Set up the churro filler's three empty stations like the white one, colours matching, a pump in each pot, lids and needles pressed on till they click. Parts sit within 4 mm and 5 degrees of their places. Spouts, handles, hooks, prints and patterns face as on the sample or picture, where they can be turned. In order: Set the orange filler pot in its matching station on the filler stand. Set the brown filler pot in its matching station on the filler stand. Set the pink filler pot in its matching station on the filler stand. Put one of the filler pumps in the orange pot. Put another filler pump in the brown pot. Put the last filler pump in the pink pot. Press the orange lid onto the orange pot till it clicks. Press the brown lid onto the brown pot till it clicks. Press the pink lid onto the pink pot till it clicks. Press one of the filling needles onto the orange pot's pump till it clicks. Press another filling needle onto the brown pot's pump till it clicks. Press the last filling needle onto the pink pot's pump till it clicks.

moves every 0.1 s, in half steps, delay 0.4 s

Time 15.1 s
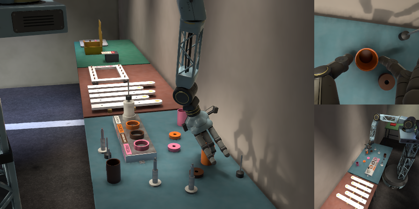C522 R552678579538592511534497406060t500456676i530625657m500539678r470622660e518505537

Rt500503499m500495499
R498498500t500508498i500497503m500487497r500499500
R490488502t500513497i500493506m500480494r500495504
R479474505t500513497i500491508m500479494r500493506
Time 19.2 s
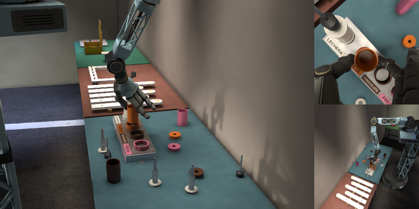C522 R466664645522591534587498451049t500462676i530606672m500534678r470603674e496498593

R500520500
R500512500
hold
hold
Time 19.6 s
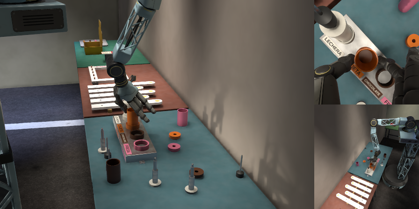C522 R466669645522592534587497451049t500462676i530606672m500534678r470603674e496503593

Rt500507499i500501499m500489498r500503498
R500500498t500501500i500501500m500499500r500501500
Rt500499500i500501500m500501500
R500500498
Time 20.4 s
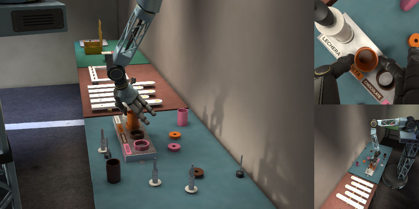C522 R466670645522591534587497451052t500460676i530606671m500536678r470603674e496504593

R494474477t500489500i500515489m500511500r500515489
R491466455500502500500t500490500i500511492m500510500r500509493e520478472
R490470423500512500500t500495500e531490454
R488482399500524502500i500511491r500505496e535508444
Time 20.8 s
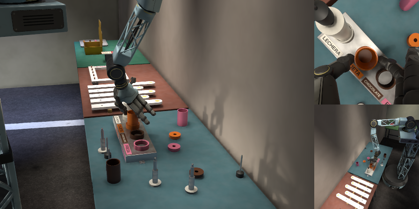C522 R466668644522592534587497451065t500454676i530607671m500542678r470610669e496503592

R486494389498534502500r500513489e538528435
R488498390498538502500
R489502396498540502500r500509492
R490502400498542502500e527540439
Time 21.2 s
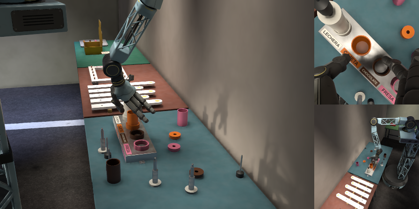C522 R464663630524592532583498444079t500448676i530617664m500550678r470613667e502500584

R491502406498542500500e525542439
R492502410498542500500r500504497e524542435
R492502412498542502500e520538436
R492502412498542502500r500502498e516538437
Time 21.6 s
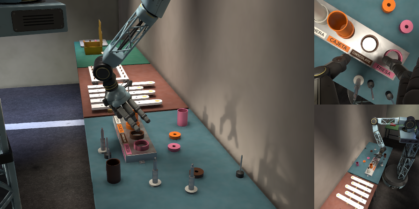C522 R462663609530592524564499423079t500448676i530624657m500550678r470622659e508507571

R494502412498540500500e519534430
R492502410498540500500e516538424
R493502408498542502500e512534423
R493502406498542502500e511530417
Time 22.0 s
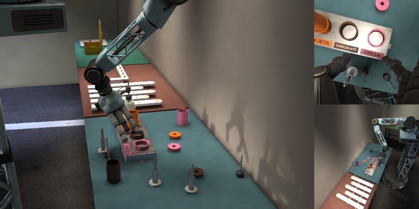C522 R460663588535593512535499406079t500448676i530624657m500550678r470625657e513515557

R492502400498542502500e508530410
R491504396498540502500e504530402
R491512394498536500500e504528402
R492516402498530500500e498526411
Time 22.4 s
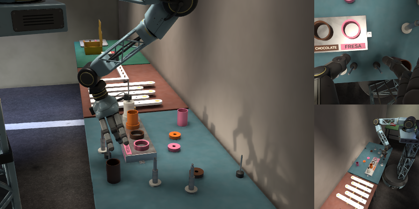C522 R458663568535594501506498400079t500448676i530624657m500550678r470624657e516522541

R494522424498518500500e496522438
R494526452e494522464
R498518478e498512486
Re500502498
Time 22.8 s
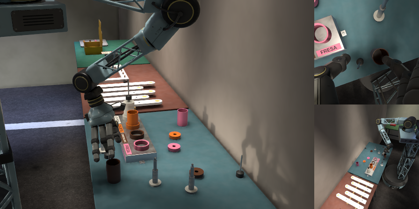C522 R457665549534594492484498401079t500448676i530624657m500550678r470624657e516528521

hold
hold
R500512500t500503500m500497500
R500526498t500505500m500495500
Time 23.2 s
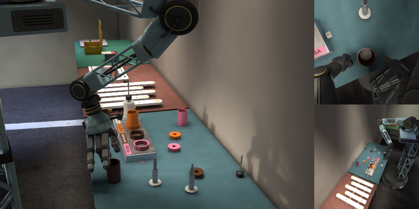C522 R456669543534594491481497402079t500448676i530624657m500550678r470624657e516530516

R499538496e494526499
R502540498t500505500m500495500e491530495
R502534498t500505500m500495500
R500524500t500505500m500495500
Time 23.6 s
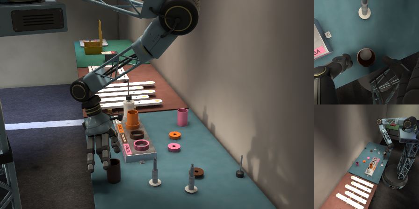C522 R456672542534594491481497402074t500450676i530624657m500547678r470624657e515532516

R500512500t500505500m500495500
Rt500505500m500495500
R500500500t500505500m500495500
Rt500505500m500495500
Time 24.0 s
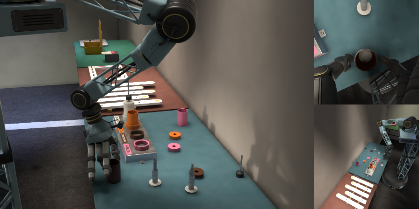C522 R456678542534594491481497402064t500455676i530624657m500542678r470624657e514537516

Rt500505500m500495500
Rt500505500m500495500
R500498500t500503499m500494499
R500484500t500508498i500497503m500486496r500494505
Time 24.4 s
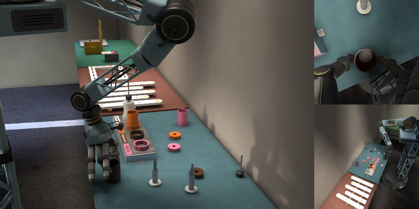C522 R456679542534594491481497402054t500460676i530624657m500537678r470624657e514537516

R503466506500498500500t500513497i500492506m500479494r500493506e508474499
R514450524500490500500t500514497i500491508m500479494r500493506e514452512
R523444543500482500500t500515496i500492506m500479494r500492506
R534452559500472500500i500492506r500492506
R537466569500464500500i500492505r500492506e511430571
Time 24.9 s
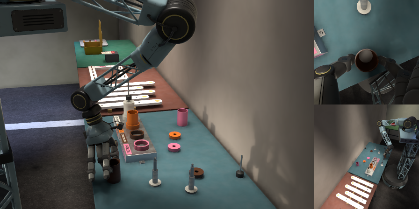C522 R456676542534594491481497402050t500462676i530623659m500535678r470622659e514535516

R535476569500460500500i500492505m500478494r500492505e507436568
R533480566500458500500t500514497i500492505r500492505e500444565
R527482565502458500500i500492505r500494504
R523484565502460500500i500492504r500493504
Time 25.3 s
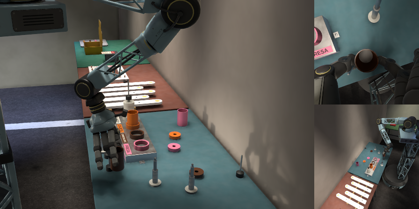C522 R462666552534594496496497400049t500462676i530612667m500534678r470613667e517521527

R516484564500460500500r500496502e493452560
R510484565500460500500
R505482566500460500500i500496502r500498501
R503480570502460500500e490458548
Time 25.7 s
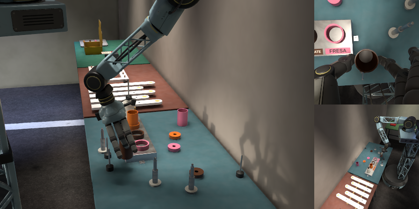C522 R469662567534594508529497404049t500462676i530601674m500534678r470603673e517510541

R498482573502458500500e492470528
R494484576500460500500e493478521
R493490580500462502500e486474541
R493498580500466502500e480478554
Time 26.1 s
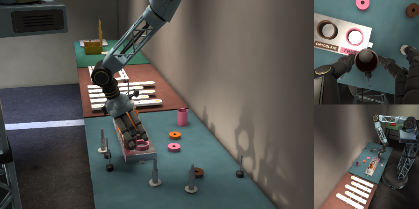C522 R470659582531594517555497416049t500462676i530596676m500534678r470600675e515501553

R495508568502476500500
R497516545
R499514520500498500500
hold
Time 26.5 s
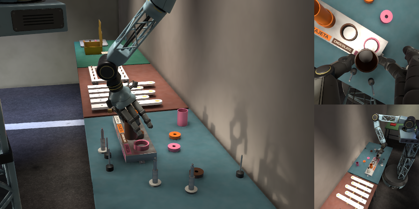C522 R469657598525594524575497434049t500462676i530595676m500534678r470599675e512496561

hold
hold
hold
hold
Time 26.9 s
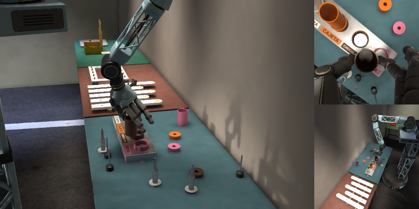C522 R468659604523594526578497438049t500462676i530595676m500534678r470599675e510497567

R507500517
R512502537
R519502556
R518506564e483494535
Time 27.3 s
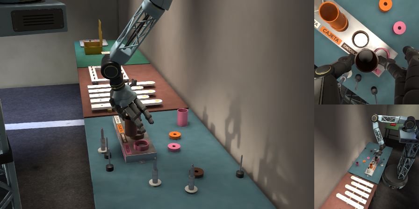C522 R468659604523594526578497438049t500462676i530595676m500534678r470599675e510497567

R519514556e486504529
R513522541
R507524521
R501522508
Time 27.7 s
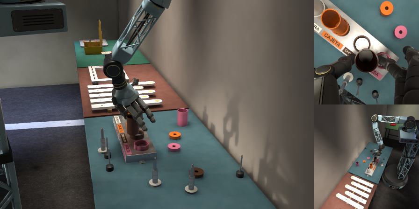C522 R471660612524594526578497438049t500462676i530595676m500534678r470599675e508495573

R500524500
R500524498
R500524498
R500522500
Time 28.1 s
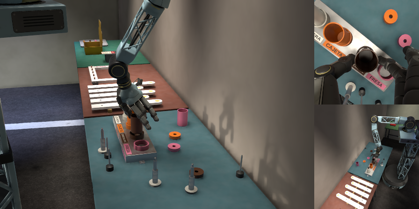C522 R473665620523594525578497438049t500462676i530595676m500534678r470599675e506498576

R500514500
hold
hold
Rt500511498m500484496r500499500
